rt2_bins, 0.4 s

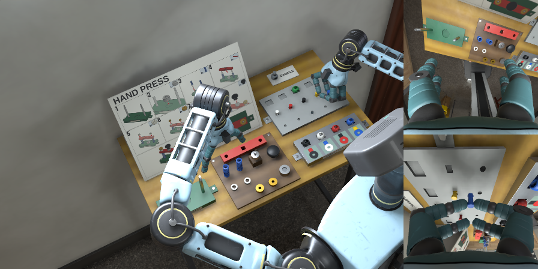R 489 -320 38, 10 35 -93, -97 25 -1, 7, tips 19 -12 108, 19 12 109, -19 10 108, -19 -9 108. L 466 120 244, 0 0 -100, 0 -100 0, 112, tips 19 66 131, 19 -66 131, -19 -66 131, -19 66 131. Base. Camera -139 514 1458, 47 -27 -84, -64 -77 -11

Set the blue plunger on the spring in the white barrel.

0 91 183 131 128 128 128 245 128 128 128 128 128 128 128 128 128 128 128 128 128 128 128 128 128 128 0 128 128 128 128 128 128 128 128 128 128 128 128 128 128 128
